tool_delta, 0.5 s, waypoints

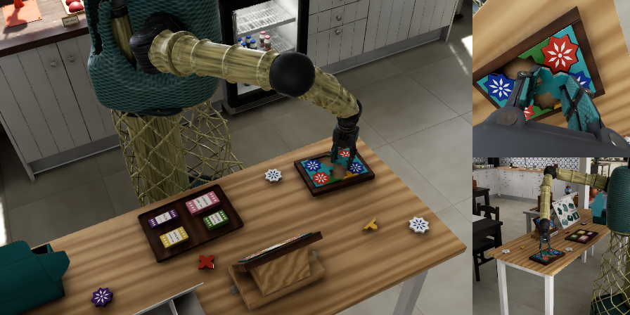R 317 1294 1293, 0 100 0, 90 0 -44, 48. Base. Camera 2134, -4 70 71, 100 6 0

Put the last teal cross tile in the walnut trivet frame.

R501501505500500500489
